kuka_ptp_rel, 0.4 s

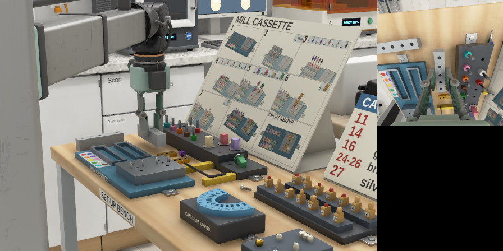R joints 46 91 194 182 0 -90 -44, 628 -603 46, 0 0 -100, -4 -100 0, 20. Torso joints 626. Camera -529 -24 390, 84 -49 -25, -50 -86 -1

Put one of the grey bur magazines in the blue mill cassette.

PTP_REL {A1 -0.80, A2 0.47, A3 -31.7, A4 -31.5, A5 -0.02, A6 -0.35, A7 -0.87}
GRIP(12.7)
